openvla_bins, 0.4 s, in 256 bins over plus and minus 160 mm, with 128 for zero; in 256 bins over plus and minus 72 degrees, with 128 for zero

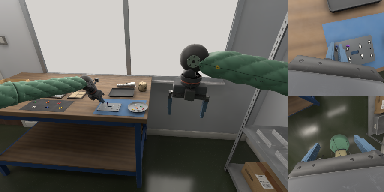R 159 64 561, 0 88 47, 98 9 -17, 110. L -301 36 1038, 25 56 79, 87 24 -44, 13. Camera 552, 0 -88 -47

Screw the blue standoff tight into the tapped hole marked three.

129 128 128 128 128 128 255 131 127 128 128 81 103 31
